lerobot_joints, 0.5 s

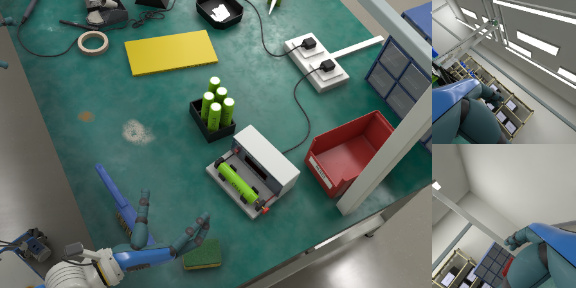R joints -39 16 24 136 -1 -12 126, 396 -444 376, 95 29 11, 29 -96 -3, 96, tips 15 -12 123, 21 106 124, 4 106 125. L joints -20 23 -15 118 27 14 72, 478 163 306, 61 -78 15, -74 -62 -26, 96, tips 15 12 123, 21 -106 124, 4 -106 125. Torso joints 719. Base. Camera 154 -649 1104, 46 27 -85, 62 -78 9
{"right_j1.pos": -38.6, "right_j2.pos": 16.1, "right_j3.pos": 24.2, "right_j4.pos": 136.1, "right_j5.pos": -0.6, "right_j6.pos": -12.0, "right_j7.pos": 126.2, "right_grip.pos": 100, "right_thumb_x.pos": 15.0, "right_thumb_y.pos": -12.0, "right_thumb_z.pos": 123.1, "right_index_x.pos": 21.2, "right_index_y.pos": 105.6, "right_index_z.pos": 124.3, "right_middle_x.pos": 4.0, "right_middle_y.pos": 106.3, "right_middle_z.pos": 125.3, "left_j1.pos": -20.2, "left_j2.pos": 22.8, "left_j3.pos": -15.4, "left_j4.pos": 118.3, "left_j5.pos": 26.7, "left_j6.pos": 14.1, "left_j7.pos": 72.1, "left_grip.pos": 100, "left_thumb_x.pos": 15.1, "left_thumb_y.pos": 11.9, "left_thumb_z.pos": 123.1, "left_index_x.pos": 21.2, "left_index_y.pos": -105.6, "left_index_z.pos": 124.3, "left_middle_x.pos": 4.1, "left_middle_y.pos": -106.1, "left_middle_z.pos": 125.3, "t1.pos": 719.0, "forward.pos": 0.0, "left.pos": 0.0, "turn_left.pos": 0.0}

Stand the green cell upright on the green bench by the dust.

{"right_j1.pos": -38.8, "right_j2.pos": 15.4, "right_j3.pos": 23.7, "right_j4.pos": 137.3, "right_j5.pos": -1.2, "right_j6.pos": -12.6, "right_j7.pos": 125.7, "right_grip.pos": 100, "right_thumb_x.pos": 15.0, "right_thumb_y.pos": -12.0, "right_thumb_z.pos": 123.1, "right_index_x.pos": 21.2, "right_index_y.pos": 105.6, "right_index_z.pos": 124.3, "right_middle_x.pos": 4.0, "right_middle_y.pos": 106.3, "right_middle_z.pos": 125.3, "left_j1.pos": -20.4, "left_j2.pos": 23.7, "left_j3.pos": -15.0, "left_j4.pos": 118.0, "left_j5.pos": 27.1, "left_j6.pos": 15.0, "left_j7.pos": 72.9, "left_grip.pos": 100, "left_thumb_x.pos": 15.1, "left_thumb_y.pos": 11.9, "left_thumb_z.pos": 123.1, "left_index_x.pos": 21.2, "left_index_y.pos": -105.6, "left_index_z.pos": 124.3, "left_middle_x.pos": 4.1, "left_middle_y.pos": -106.1, "left_middle_z.pos": 125.3, "t1.pos": 719.0, "forward.pos": 4.0, "left.pos": -51.4, "turn_left.pos": 9.4}
